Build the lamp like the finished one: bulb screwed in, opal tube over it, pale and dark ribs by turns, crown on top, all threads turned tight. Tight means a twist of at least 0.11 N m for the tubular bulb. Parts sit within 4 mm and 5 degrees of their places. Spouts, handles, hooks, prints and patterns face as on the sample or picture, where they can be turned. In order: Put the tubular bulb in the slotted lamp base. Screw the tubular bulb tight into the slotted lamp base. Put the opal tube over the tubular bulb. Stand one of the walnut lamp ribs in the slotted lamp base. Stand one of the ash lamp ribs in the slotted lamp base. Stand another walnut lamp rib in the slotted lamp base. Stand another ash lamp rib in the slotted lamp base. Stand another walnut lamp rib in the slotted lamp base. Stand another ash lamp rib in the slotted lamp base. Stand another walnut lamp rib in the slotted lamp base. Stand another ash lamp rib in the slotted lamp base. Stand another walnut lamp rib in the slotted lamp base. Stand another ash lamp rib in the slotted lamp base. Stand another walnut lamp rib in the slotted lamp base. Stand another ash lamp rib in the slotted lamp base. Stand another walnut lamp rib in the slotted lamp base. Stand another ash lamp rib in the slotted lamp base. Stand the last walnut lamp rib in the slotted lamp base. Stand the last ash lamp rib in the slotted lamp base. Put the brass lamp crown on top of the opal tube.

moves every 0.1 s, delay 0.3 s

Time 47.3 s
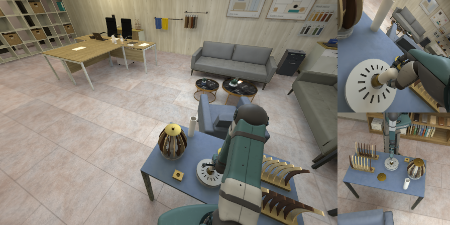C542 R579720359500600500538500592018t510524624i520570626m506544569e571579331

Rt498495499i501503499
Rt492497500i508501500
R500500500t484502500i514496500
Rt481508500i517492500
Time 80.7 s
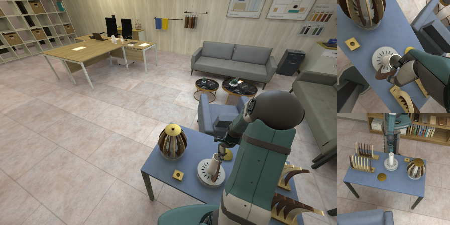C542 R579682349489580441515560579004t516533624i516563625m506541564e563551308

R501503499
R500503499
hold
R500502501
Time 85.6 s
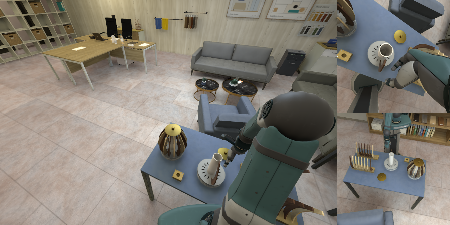C542 R583675337457580458557560556017t515524624i515569625m507543574e564545296

R519500466500552500500
R520500468500552500500
R522500472500551501500
R524501475500550501500
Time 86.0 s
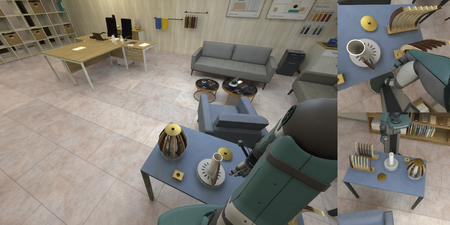C542 R589675323440580499580560502017t515524624i515569625m507544574e565541285

R526501478500549500500
R528501481500548500500
R530503486500546500500
R533508491500544500500
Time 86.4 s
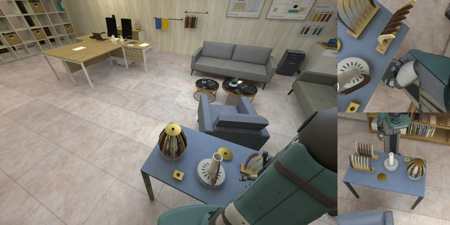C542 R598675312455580540560560447017t515524624i515569625m507544574e566540278

R535515497500541500500
R537521502500539500500
R535527506500533500500
R531531509500526500500
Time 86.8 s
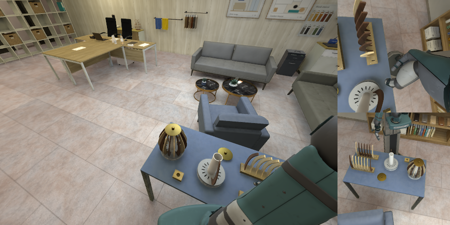C542 R612677306489580559514560421017t515524624i515569625m507544574e571541277

R524529510500519499500
R518524509500513499500
R510516506500507499500
R505509504500503500500
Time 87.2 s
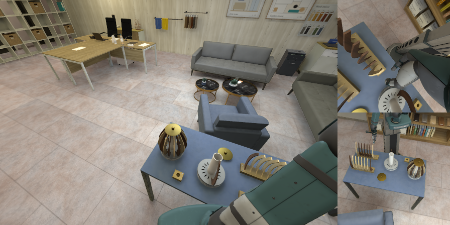C542 R628688308518580557475560424017t515524624i515569625m507544574e586550283

R502504502
hold
hold
hold
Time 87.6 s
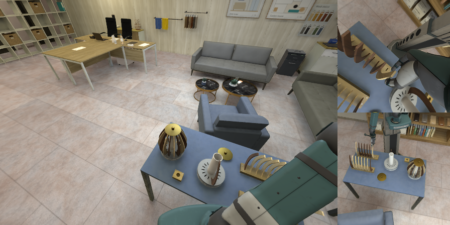C542 R633695311525580554466560428017t515524624i515569625m507544574e593556288

Rt500505500i500495500
hold
Rt500505500i500495500
Rt500505500i501495500
Ri501495500
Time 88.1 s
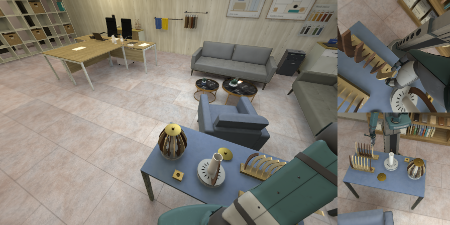C542 R633695311525580554466560428014t515527624i515567625m507544574e593556288

Rt500502500i500497500
Rt500504499i500495499
Rt501509497i501491497m500500497
Rt501513496i502487496
Ri502488496m500500497
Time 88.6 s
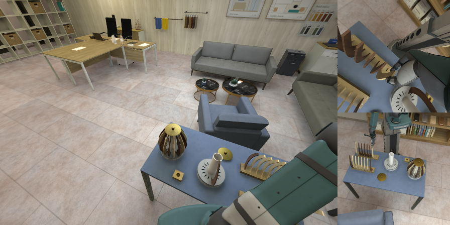C542 R633695311525580554466560428008t515530625i516563626m507544574e593556288

R500498500t501514496i502487496m500500497
R500497500m500500497
R500493500m500500497
R500489500
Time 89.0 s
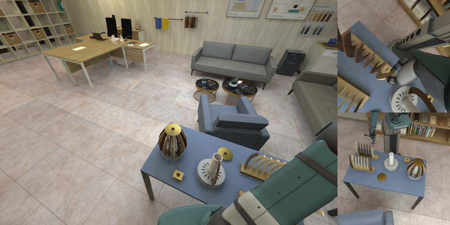C542 R633695311525580554466560428006t516531624i515561625m507544571e593556288

R500485500m500500497
R499483500
R498478499500499500500
R496471498500496500500m500500497
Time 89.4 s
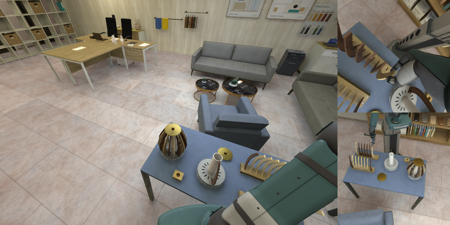C542 R633693311525580554466560428006t516531624i515561625m507544568e591554287

R491462497500492500500
R484453495500487500500
R476451493500480500500
R469456491500474500500
